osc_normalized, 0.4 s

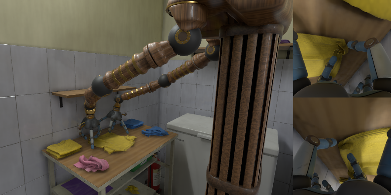R 872 -105 49, 20 13 -97, -50 87 1, 51, tips 0 -35 179, 145 0 158, 0 36 179, -144 0 160. L 873 108 49, 20 -14 -97, 53 85 -1, 51, tips 0 35 179, 146 0 158, 0 -36 178, -142 0 161. Base. Camera -196 890 592, 57 -81 -17, -82 -58 3

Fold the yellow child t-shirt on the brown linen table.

[0.007, -0.007, 0.003, -0.001, -0.011, 0.000, 0.47, 0.000, 0.000, 0.000, 0.000, 0.000, 0.000, -0.002, -0.007, -0.001, 0.000, 0.000, 0.000, 0.005, 0.007, 0.000, 0.000, 0.000, 0.000, 0.46, 0.000, 0.000, 0.000, 0.000, 0.000, 0.000, 0.000, 0.000, 0.000, 0.003, 0.000, 0.003, 0.000, 0.000, 0.000]
